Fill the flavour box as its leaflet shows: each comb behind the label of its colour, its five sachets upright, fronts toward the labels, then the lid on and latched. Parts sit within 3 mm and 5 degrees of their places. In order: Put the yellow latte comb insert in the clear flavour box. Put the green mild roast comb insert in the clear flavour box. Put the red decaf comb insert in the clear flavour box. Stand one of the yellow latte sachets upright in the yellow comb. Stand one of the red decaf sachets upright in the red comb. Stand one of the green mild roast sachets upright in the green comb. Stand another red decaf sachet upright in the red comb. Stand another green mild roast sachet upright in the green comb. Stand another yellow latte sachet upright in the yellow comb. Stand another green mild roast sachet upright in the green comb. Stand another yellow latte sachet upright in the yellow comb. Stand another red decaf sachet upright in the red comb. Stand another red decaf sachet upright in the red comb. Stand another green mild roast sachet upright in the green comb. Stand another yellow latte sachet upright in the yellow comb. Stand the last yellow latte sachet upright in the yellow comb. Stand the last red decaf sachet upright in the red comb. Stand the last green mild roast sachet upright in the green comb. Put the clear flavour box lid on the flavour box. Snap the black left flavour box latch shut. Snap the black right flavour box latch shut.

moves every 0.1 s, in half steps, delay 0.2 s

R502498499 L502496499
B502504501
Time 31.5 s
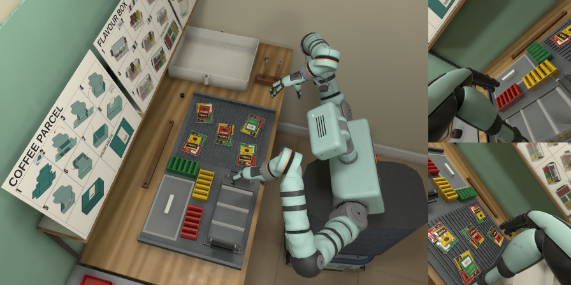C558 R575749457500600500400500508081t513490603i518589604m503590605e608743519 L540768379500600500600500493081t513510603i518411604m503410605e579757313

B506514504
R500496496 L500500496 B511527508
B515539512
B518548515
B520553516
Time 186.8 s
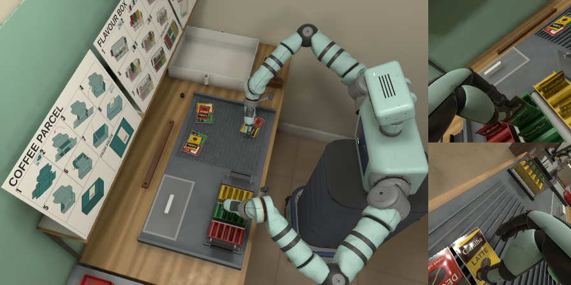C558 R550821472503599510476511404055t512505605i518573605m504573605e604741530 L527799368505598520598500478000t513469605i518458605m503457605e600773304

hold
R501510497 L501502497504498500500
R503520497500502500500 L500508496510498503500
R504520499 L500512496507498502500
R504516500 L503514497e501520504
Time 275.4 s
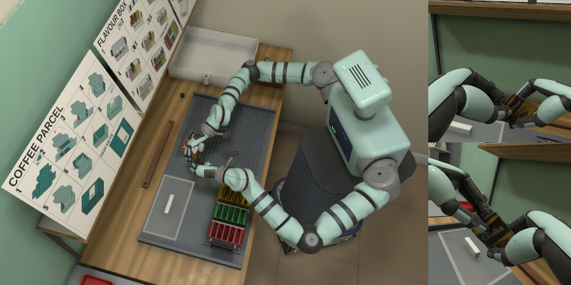C558 R492795413493578438409470473000t513534604i518545605m503545605e550775512 L495786407463558573593519532000t513467605i517455605m504455606e588777335

R502494499t500498500i500502500m500502500 L503494501
Rt500498500i500502500m500502500 L502494499
R503496501t500498500i500503500m500503500 L504492499
R500498506t500492500i500508500m500508500 L507488495
R497500514t500487500i500513500m500513500 L510482488
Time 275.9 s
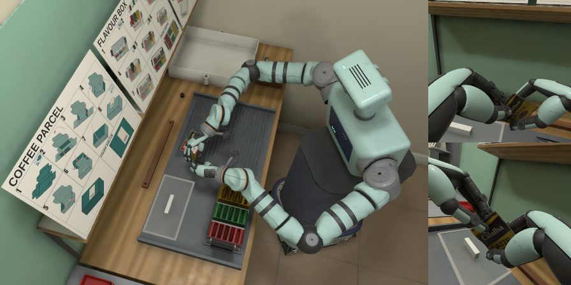C558 R492794413493578438409470473003t513532604i519548605m503548605e550775512 L495785407463558573593519532000t513467605i517455605m504455606e588776335

R491504527t500482500i499517500m500514500 L519464470e513472472
R485508540503496501500t500480500i499519500m500515500 L528446455500502500500e523454457
R488514547514482503500m500514500 L548440452490508497500
R493522550528468507500 L571444456477516496500
R496526546535460508500i500502500 L594454461462526491500
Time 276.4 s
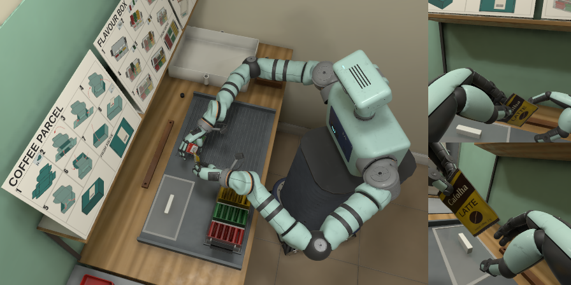C558 R489796420494580440410470469042t513512605i518568605m503565605e551774516 L499776400464558573593520531000t513467605i517455605m504456606e592770328

R501524542537454508500 L611462465453534488500
R504526539538450509500 L617482469446540486500
R505528537540448509500 L615510472442542483500
R505528537540450509500 L600546477442542483500
R507528536540452509500 L581576483448538485500
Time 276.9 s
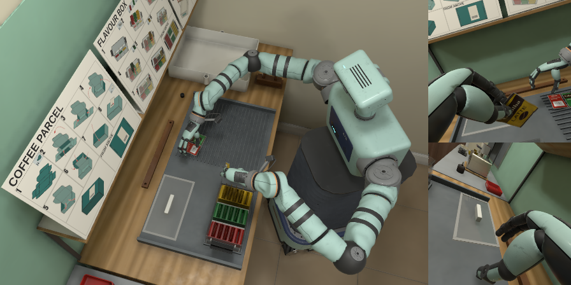C558 R488805433506595470434481428054t513506605i518572605m503572605e551766518 L527769389486586550598517497000t513467605i517455605m504456606e606749314

R505532537538454509500 L554586490463526488500
R506536532535458508500 L528582494480514492500
R505546524526470505500 L512578498
R504552511514484503500 L504568500
R502534506 L503540503t499491497
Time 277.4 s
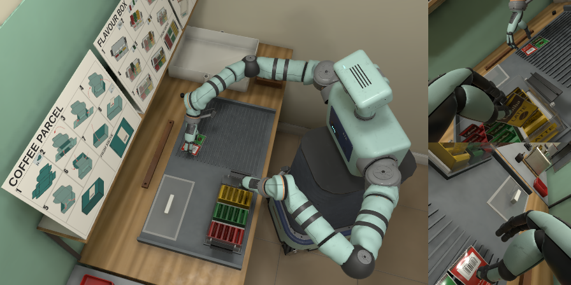C558 R489817444503600507473508404054t513506605i518572605m503573605e548768510 L543793384503598519595502470000t513467605i517455605m504456606e611750311

L503512503
hold
hold
L502496499
hold
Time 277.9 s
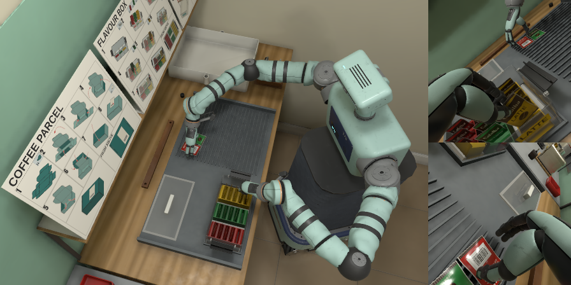C558 R489822444502600510475510404054t513506605i518572605m503573605e548770509 L543798384504598519595502470000t512467605i517455605m504456606e611753311

hold
R503494501
hold
hold
hold
R504510499502498499500 L502504499503508503500
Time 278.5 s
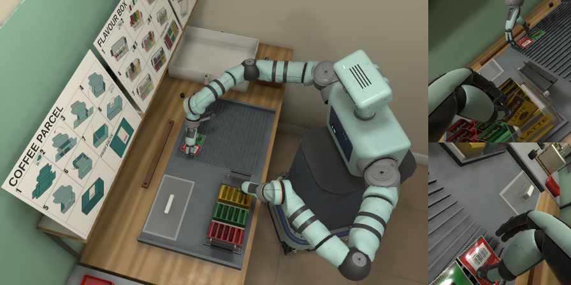C558 R489821444502600510475510404054t513506605i518572605m503573605e548770509 L543798384504598519595502470000t512467605i517455605m504456606e611753311

R505520496504498499500 L501512497504512505500
R503520497 L503516497503508503500
R503516501 L504514499
R505512507 L502508499498500501500
R506508511 L501502502494500502500
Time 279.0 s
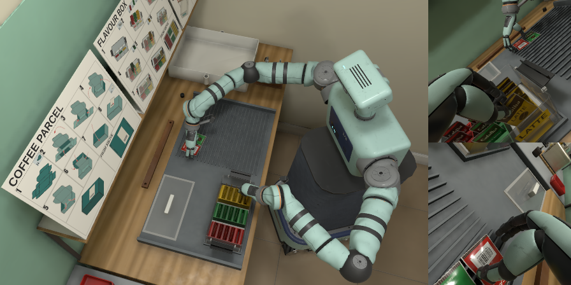C558 R489826444503599511476512404054t513506605i518572605m503573605e548772507 L543802383503598521593505464000t512467605i517455605m504456606e612756310

R505504509
hold
L502496499
Rm501499500
Rt500503500i500498500m501497500
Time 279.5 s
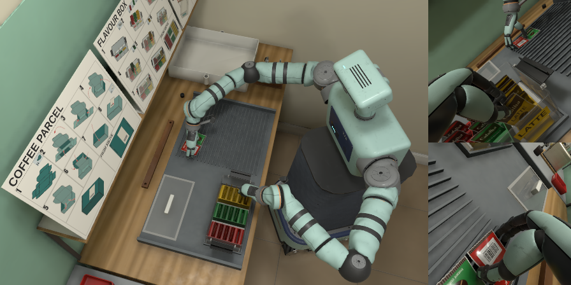C558 R490828445503599511476512404054t513506605i518572605m503573605e549773508 L543802383502598519593505464000t512467605i517455605m504456606e612756310

R502498499t500509500i500492500m501492500 L502498499498498501500
R500498496t500508500i500492500m500491500
R502498493t500505500i500497500m500498500 L503502501496498501500
R502496493502500499500t500511499i500494499m500496499 L503506503494498502500
R502496493504500499500t501517497i500490498m500495498 L505506507492500501500
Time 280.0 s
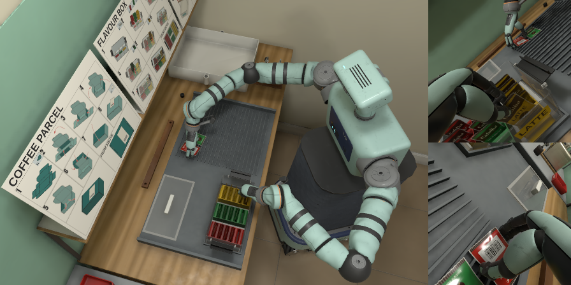C558 R489828445503599511476512404041t513512605i518566605m503567606e549773508 L543803383502598518594505465000t512467605i517455605m504456606e612756310

R502498493504500500500t501517497m500494499 L504506511488500502500
R502498493504500500500t501511498i500493499m501494499 L505506513486500503500
R502496493504500499500t500501500i500499500m501497500 L505504513484500504500
Ri500500501m500497501 L506502515484500504500
Ri500500501 L505502513487500505500
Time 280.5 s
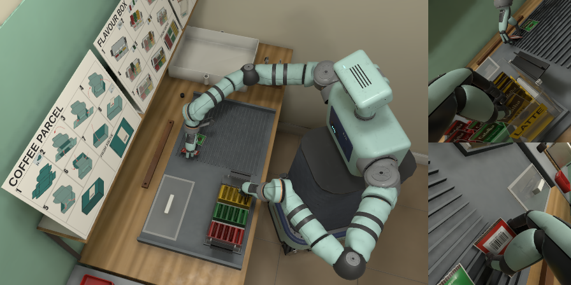C558 R489828443504599515475515404019t514527602i518556604m503561604e548772504 L543805385499600508594503465000t512467605i517455605m504456606e609757312

Rt500501500i500499500m500498500
Rt500497501i500501500m501500500
hold
R503498501i500502501m500501500
Rt500501500i500499500m500499500 Lt500494498i500503499m500503499
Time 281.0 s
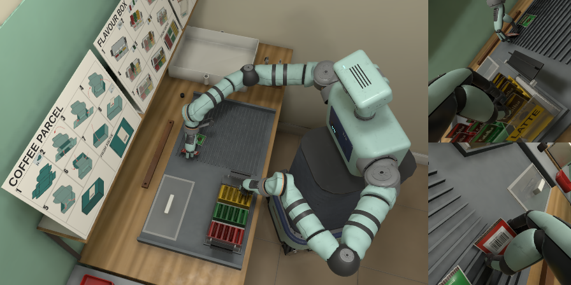C558 R489828442504599515476516404020t513525603i518556604m503559605e548772503 L544806387497600500594503465000t512467605i517455605m504456606e605757314

R504496500494500502500t500505499i500496500m500497500 Lt500498500i500501500m500501500
R504494500489500504500 L503498501t500501500i500499500m500499500
R503492503487500505500 Lt500501500i500499500m500499500
R503492503486500503500t500505499i500497499m500497499 Lt500502500i500498500m500498500
R503492503486498503500t500503500m500498500 Lt500502500i500497500m500497500
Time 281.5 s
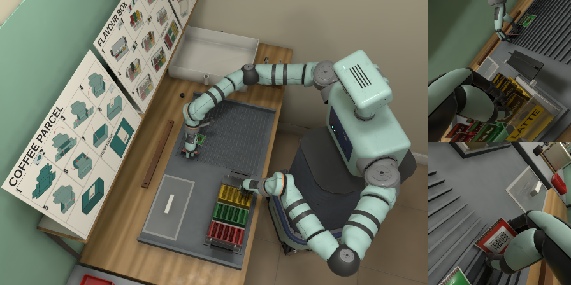C558 R489828442502599510475510404016t513527603i518554605m503557605e548773505 L544806387497600500594503465001t512468605i517454605m504455606e605757314

R503492503486500503500 L501494502t500503500i500497500m500496500
Rt499498502i500499501m500497501 L501486502m500496499
R503496501498500501500t499499502m500496501 L503474501
Rt499500501m500496500 L502458499
Rt500504500i500497500m500495500 L502448499
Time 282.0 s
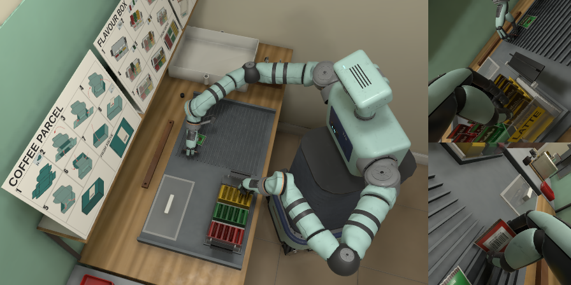C558 R489827443500600500475500403011t513529604i518552604m503554605e550775510 L544804387497600500594503465008t512471605i517450605m504450606e605756314

Rt500505500i500496500m500495500 L503452501
Rm500495500 L503474501
Rt500504500i500496500m500495500
Rt500505500i500496500m500495500
Rt500500499i500496500m500495500
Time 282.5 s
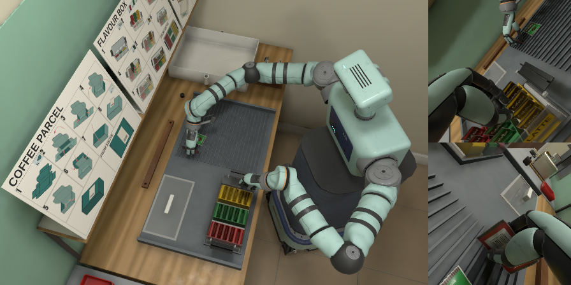C558 R489827443500600500475500403002t513533605i518548605m503546605e550775510 L544795387497600500594503465009t512471605i517450605m503449605e605750314

Rt500505498i500498499m500499499
Rt501512495i499495497m500497497
Rt502519493i499492496m500497497
Rt502517493m501495497
hold
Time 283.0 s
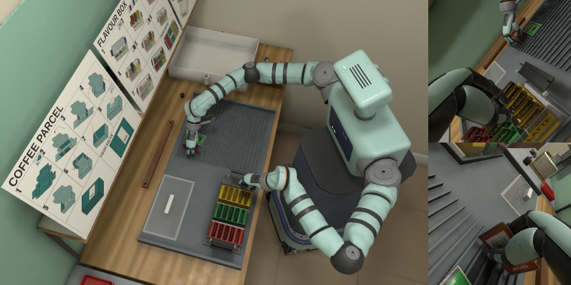C558 R489827443500600500475500403000t513534604i517546605m503545605e550775510 L544795387497600500594503465009t512471605i517450605m503449605e605750314

Rt501514494i500491496
R504484500500496506500 L501492502502504499500t500503499i500497500m500497500
R506448500502486523500 L495478508506518500500t500507499i500493500m500494500
R508416499504476539500 L490466512509532501500
R516404496503470548500 L488464513511536500500
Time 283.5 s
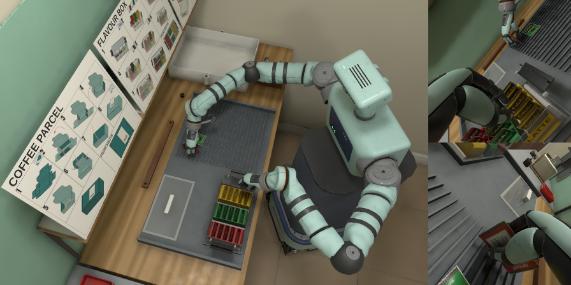C558 R489824442496600501478500402000t513535604i518546605m504545605e550775511 L543794387497600502592503462011t512472605i517449605m503448605e605750314

R526410488504468550500 L486464514512536498500
R540426475504466552500 L487464516512536498500
R554446461503466554500 L487464516511536500500
R571466446503466554500 L486464514511536500500
R584482434505464554500 L486464514513536500500
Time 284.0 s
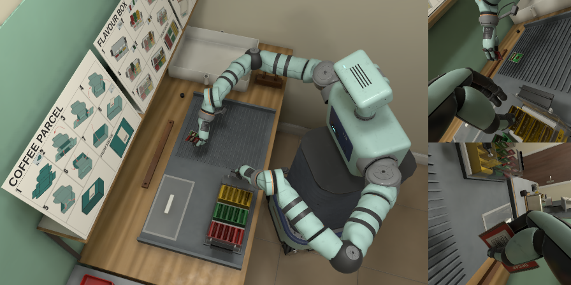C558 R494802438451587497507501400000t513535604i518546605m504545605e553767522 L539785392501599512575507434022t512478604i517443605m503444605e604751315

R589492430505464554500 L486464514513536500500
R590496428503466552500 L487466516510536498500
R590496428503466552500 L487468518510534498500
R589496428503466554500 L489478517510532498500
R589496428503466554500 L496504517506522500500
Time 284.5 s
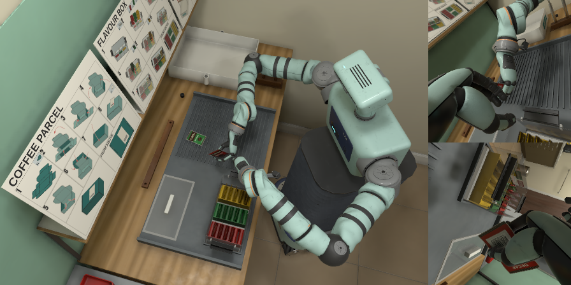C558 R516797419418553477536516408000t513535604i518546605m504545605e554774522 L535776396508597521548515414022t512478604i517443605m503444605e597754321

R578498439503470548500 L501522515504510500500
R545498466502482527500 L503516507
R515496490
hold
hold
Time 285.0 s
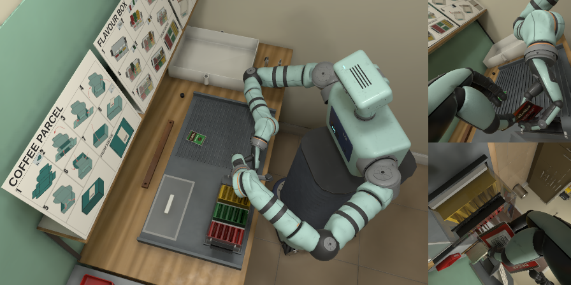C558 R533796404412521458547535419000t513535604i518546605m504545605e554785512 L534777399512596525536519409022t512478604i517443605m503444605e592758325

R501498502
L502498499500502500500m500501500
L506504498506500500500t501496500i500504500m500505500
L510512498515496501500
L511520502515496501500i500504500m500505500
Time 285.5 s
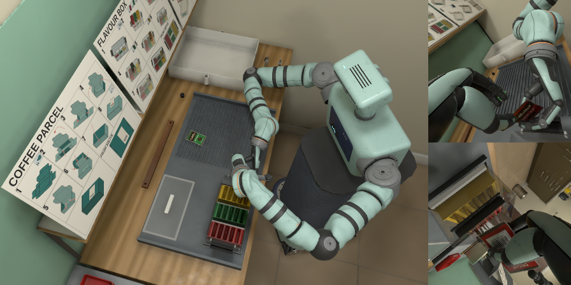C558 R533796404412521458547534419000t513535604i518546605m504545605e554785512 L534778399512596525535520408022t512478604i517443605m503444605e592758325

L509526507t500497501i500505500m500505500
L506524511t500497501i500505500m500505500
L504514509i500505500m500505500
L502506506t500495500i500505500m500505500
L503500501t500494500i500505500m500505500
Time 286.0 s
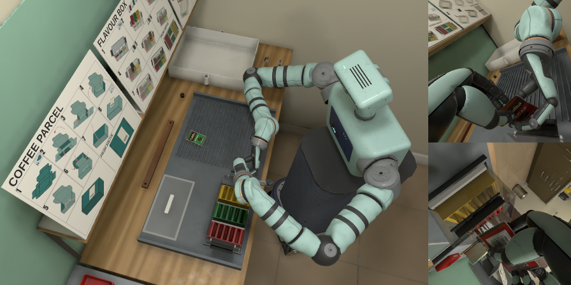C558 R533796404412521458547534419000t513535604i518546605m504545605e554785512 L536784401511594533537527411009t513473605i517451605m503453605e595765323

Rm500493497 Lt500494500i500505500m500505500
Lt500494500i500505500m500500499
Lt500497499i500502499m500502499
Lt500493497i500504498m500503498
Rt501512495i499492497m500494496 Lt501491496i500505497m500505498
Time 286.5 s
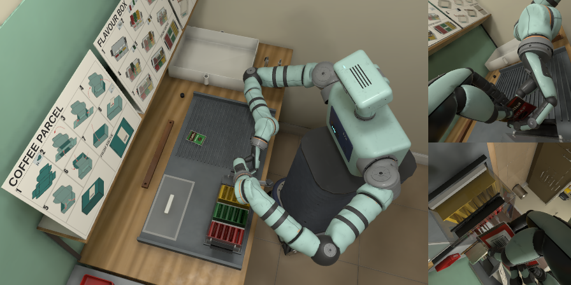C558 R533796404412521458547534419000t513535604i518546604m504545606e554785512 L536785401511594533537527411000t513468606i517456606m503455606e595766323

Rt500506498i499497499m500497498
Rt500499500i500501500m500501500 L503496501t501491497i500506498m501505498
R501494502 L503494501
Rt500498500i501502500m500502500
Rt500498500i500502500m500502500 L503494501
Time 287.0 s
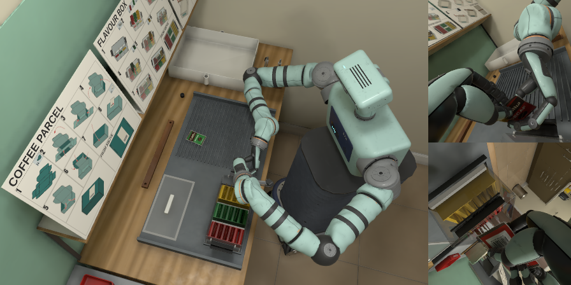C558 R533796404412521458547534419000t513534604i518547605m504547606e554785512 L536785401511594533537527411000t513468605i518456605m503456605e595766323

R502496499t500496500i500504500m500504500 L503494501
R503498501t500489500i500510500m500510500 L502488499
R504504505t500484500i500515500m500513499 L500480496
R508514521499502498500t500481501i500519501m500514500 L499460492
R512520538500504494500t500480500i500519500m500516500 L497438486
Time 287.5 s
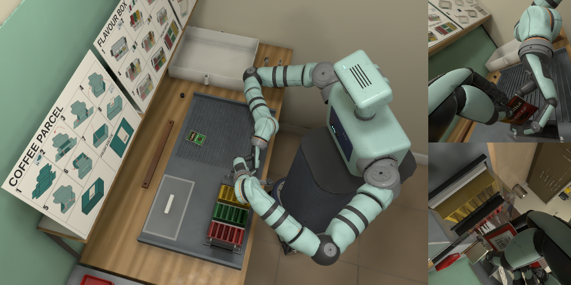C558 R533796404412521458547534419019t513525604i518557605m504556605e554785512 L536782400511594533537527411000t513468605i519457605m504457605e595764323

R494516551499514481500i500512500m499514500 L496424484
R464504558499526464500i500505500 L496420484
R448498560500532453500 L498428471497494499500
R444496562500534449500 L497440452497484497500
R444496562500536449500 L498462426493470494500
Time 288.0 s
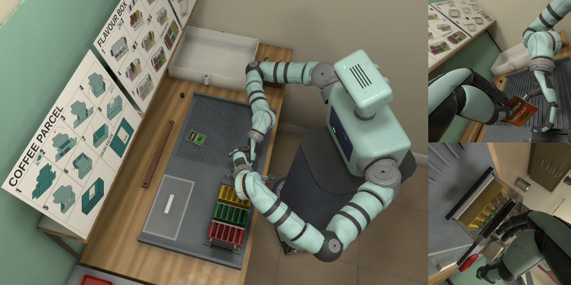C558 R527801418414542473539523411056t513505604i518574605m503574605e557782522 L534764395511594532539526412000t513468605i519457605m504457605e594754323

R441496560500536449500 L501486399490458491500e556468456
R443500560500534449500 L504508385487450488500
R443504560499534451500 L503520383486446486500
R443510560499536451500 L501538395486444486500
R443518560500536449500 L500560408484444487500
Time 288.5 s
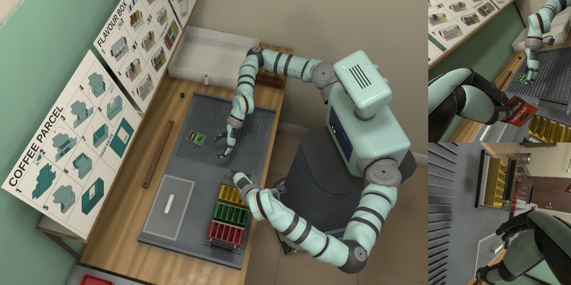C558 R512803436439579497515508402057t513505604i518574606m503574605e557769529 L534762368508596528573513433000t513468605i519457605m504457605e610746312

R443524560500534449500 L501578423485446489500
R445526559499534451500 L501590435485450489500
R447532558499534451500 L502586454488464492500
R448536556500532453500 L501576480494482496500
R462546540500524466500 L502572495497494499500
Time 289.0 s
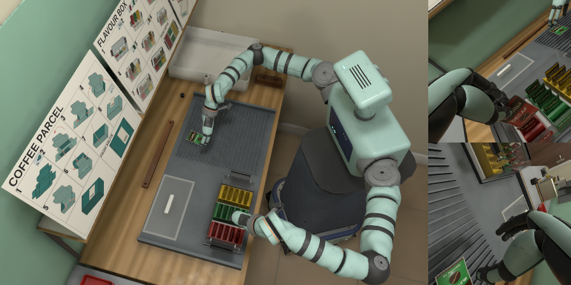C558 R499810451479597508488506401057t513505604i518574606m503574605e555766528 L533781348508598520595499470000t513468605i519457605m504457605e620746307

R481556522500514483500 L502568499
R495542510 L503546501
R501516504502502499500
L505498502
hold
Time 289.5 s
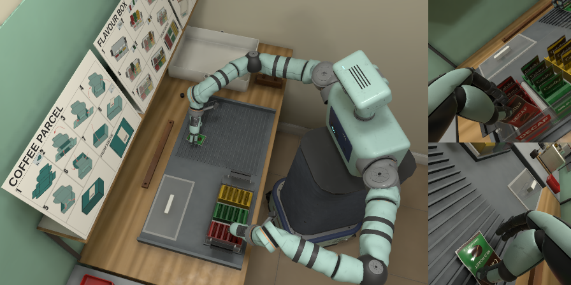C558 R493822459503600509475510404057t513505604i518574606m503574605e553771522 L533798347508598519597497475000t513468605i519457605m504457605e621753306

hold
R502504499 L500504500502502506500
R504514500499500503500 L499510498507506512500
R504516500 L501514497506506511500t502490497
R504514500 L502514499e500508500
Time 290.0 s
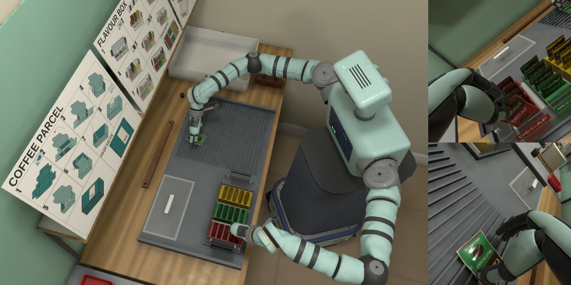C558 R493824459502600510475510404057t513505604i518574606m503574605e553772522 L533800347504598521596502473000t513468605i519457605m504457605e623754305

R504512505 L503510501499502503500e494502502
R504512511 L502504499496500501500
R504506509 L502500499496500501500
hold
R503496501
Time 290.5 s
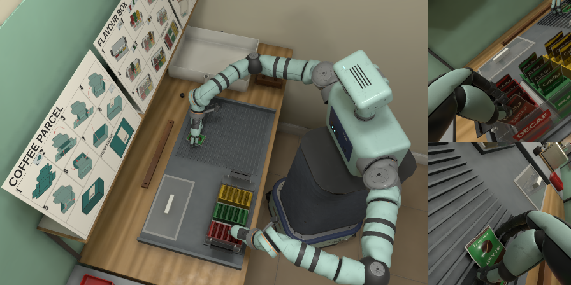C558 R493828460502600510475510404057t513505604i518574606m503574605e554774522 L533803346502598520596504471000t514468605i519456605m504457605e623755305

Rm501500500
Rt500502500m501499500
R502498499t500508500i499494500m500493500 L503496501498502501500
R500498496t500513500i499489500m500488500 L502496499498504501500
R502496493502500499500i500489500m500488500 L501500502498504501500
R502496495t500502500i500500499m501500500 L501506504496502501500
R500498496504500499500t500508499i500496499m500498499 L503508507493502503500
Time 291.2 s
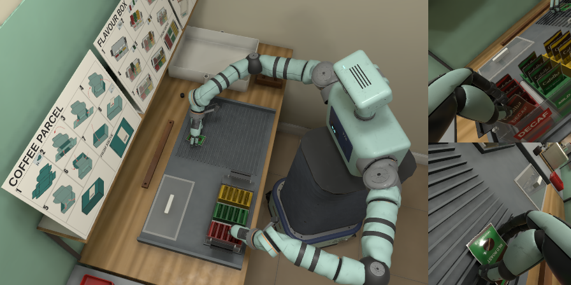C558 R493828459502600509475510404046t513510604i518569606m503569605e554774522 L533802346502598519595504470000t514468605i519456605m504457605e623755305

R500498496m500498499 L505506509490500502500
R500496496504500500500i500495500m500497500 L507504512486500503500
R502496493t500505499i500496500m500498500 L506502515484500504500
R502496493504500499500t500504500i500497500m500498500 L504502516484500504500
R500496494504500499500i500497500m500498500 L503502514487500505500
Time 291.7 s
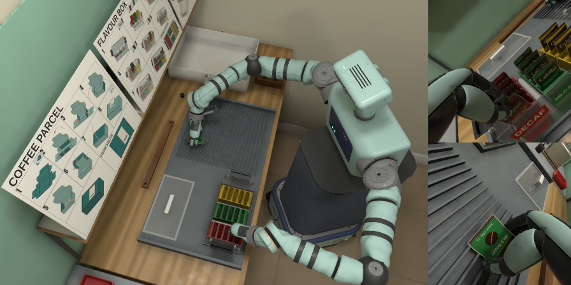C558 R493828458503599513475513404029t513521604i518562605m503563604e553774520 L533805347500599511595504468000t514468605i519456605m504457605e622755305

Rm500498500 L503500507493500503500
L503498503496500501500
Rm500498500
Rt500498500m500499500
Rt500501500i500499500m500498500 Lt500491497m500503499
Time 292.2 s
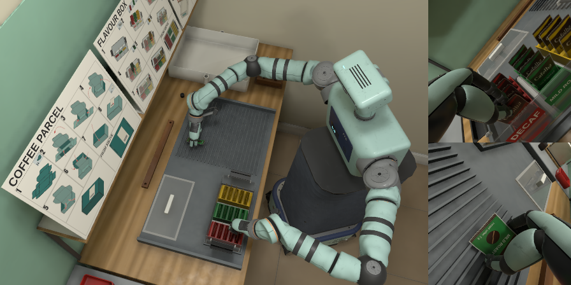C558 R492828457504599515475515404022t513524604i518558605m503560604e552773518 L533806350497600501595503468000t514468605i519456605m504457605e621755306

R503496501496500501500t500503499i500497499 Lt500496499i499502499m500501500
R503494501491500504500t500505499m500498500 Lt500501500i500499500m500499500
R503494503488500502500 L503496501i500499500
R503494503486500503500i500498500 Lt500502500i500498500m500498500
R503492503486500503500t500502500m500498500 Lt500502500i500498500m500498500
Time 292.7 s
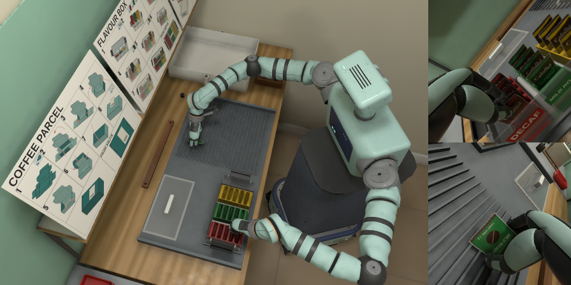C558 R492827457502599511475511404017t513527603i518556604m503557604e553774520 L533806350497600501595503468001t514469605i518455606m504456606e621755306

R503492503486500503500t500495502i500504502m500501501 Lt500504500i500496500m500496500
R503494501491500504500t500499502i500499501m500496501 L503488501t500503500i500496500m500495500
Rt500500502i500498501 L503476501t499501500
Rt500504500i500495500m500495500 L502468499
Rt500505500i500495500m500494500 L503476501502502499500
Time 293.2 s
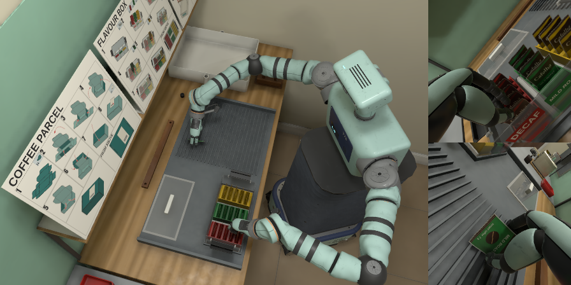C558 R493826457500600500475500403018t513526604i518557605m503556605e555776523 L534805350497600501595503468008t514472605i518452605m504452606e621754306

Rt500506500i500494500m500494500
Ri500494500m500495500 L502496499500500500500i499500500
Rt500505500i500494500m500494500 L503492501
Rt500505500i500494500m500494500 L503460501
Rt500503499m500499499 L500426500
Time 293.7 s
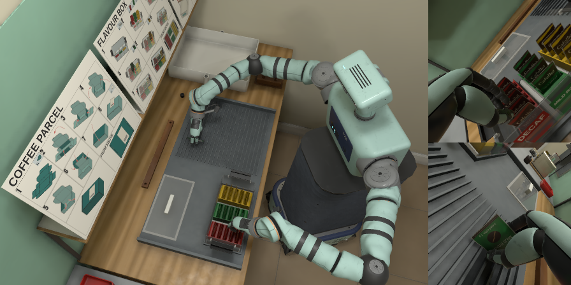C558 R492827457500600500475500403004t513532605i518549606m503548606e555776523 L534801350497600502594503467010t513472605i518450605m504450606e622753306

Rt500509496i499495497m501499498 L502440499
Rt501515493i499491495m501497497 L502476499
Rt502518492i499491495m501495497
R502498499t502516494
L503496501
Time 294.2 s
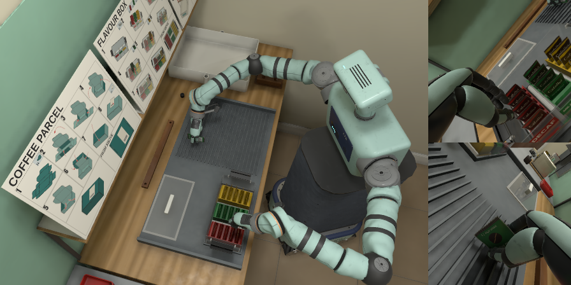C558 R493826457499600500475500403000t513535604i517545605m504546605e555776523 L534791349497600502594503467010t513472605i517450605m504450606e622749306

Rt502514494
R505496502
hold
L501496502
hold
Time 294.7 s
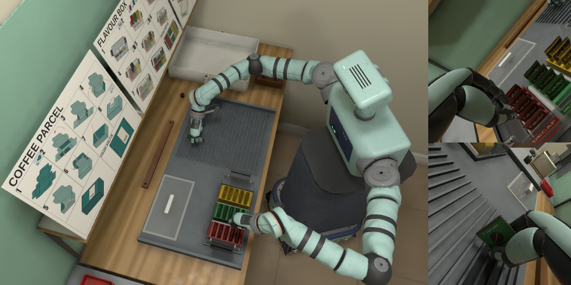C558 R493827457499600500475500403000t513536604i517546605m504546605e555776523 L534791349497600502594503467010t513472605i517450605m504450606e622748306

hold
hold
R512456491508500505500 L491486538502486489500t500503500i500496500m499496500
R522420479521498516500 L477474575506472476500t500506500i500493500m499493500
R534426466535498525500 L472468590507468474500
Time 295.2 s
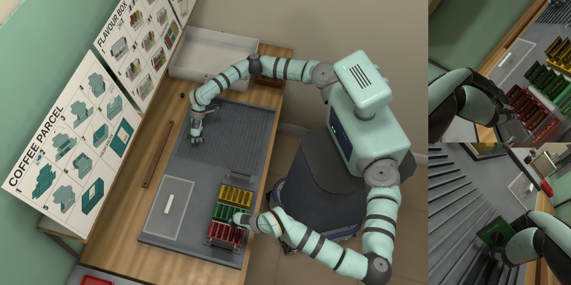C558 R493826457499600501475501403000t513536604i517545605m504546605e555776523 L533790350499600502595502469010t513472605i517450605m504450606e622748306

R547448455547500534500 L472468590509468473500
R551456449553500538500 L473470587509466473500
R551458447553500540500 L475470586507466474500
R551458447553500540500 L475470586507468474500
R551460449553500540500 L473470587507468474500
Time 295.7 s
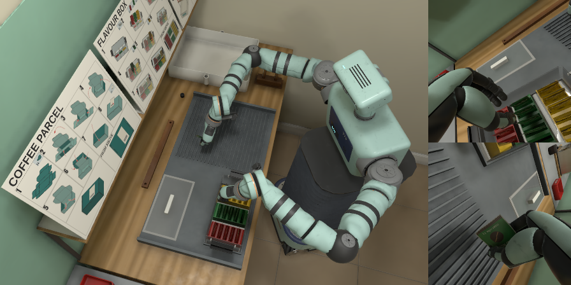C558 R503809447471588539471531409000t513536604i517546605m504546605e551761519 L526783374522597513597478498022t513478605i517443605m503443606e600742320

R549462449553500540500 L473470587507468474500
R549462449553500540500 L475470586508468476500
R549464449555500537500 L477472586508468476500
R550464451555502539500 L480478582508470476500
R550464451553502540500 L496498568506478483500
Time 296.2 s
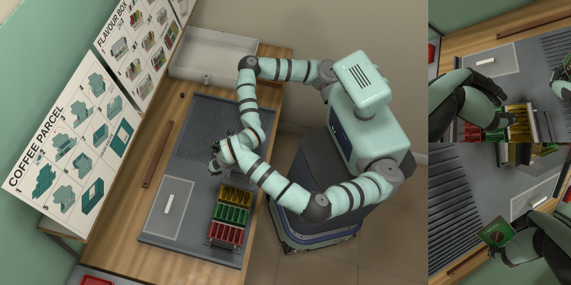C558 R514798434445542572454556432000t513536604i517546605m504546605e545749492 L518775399540587530585452524022t513478605i517443605m503443606e583734345

R545468455550500537500 L511518552504486492500
R530478472532500522500e538472413 L512516526501494497500
R513490489
R504498500502502499500
L501498504
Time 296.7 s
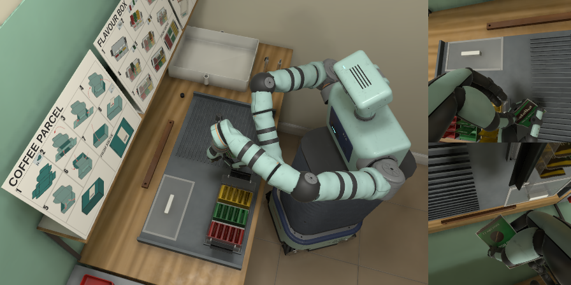C558 R524789424440494580436562456000t513536604i517546605m504546605e553736460 L518776413546580539574441534022t513478605i517443605m503443606e577733361

hold
L504498500t500495500i500503500m500504500
L508504505498498501500t500492500i500506500m500506500
L512512510497498499500m500506500
Rt503514495i499490496 L515518516497498499500t500493499i500506499m500507499
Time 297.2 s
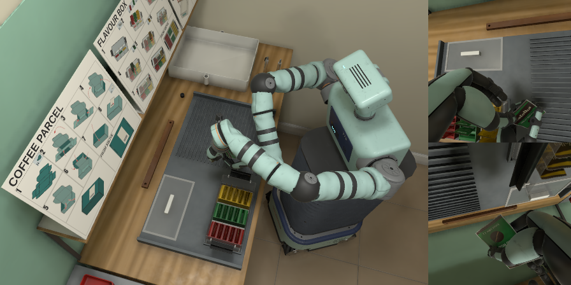C558 R524789424440494580436563456000t513536604i517546605m504546605e554736459 L518777413545580539574442534017t513475605i517445606m503446606e577733361

L516522515t500494499i500506499m500507499
L514518510t500494500i500505500m500506500
L510510505t500496500m500505500
Lt500501500i500504500m500505500
R503496501 Li500505500m500501499
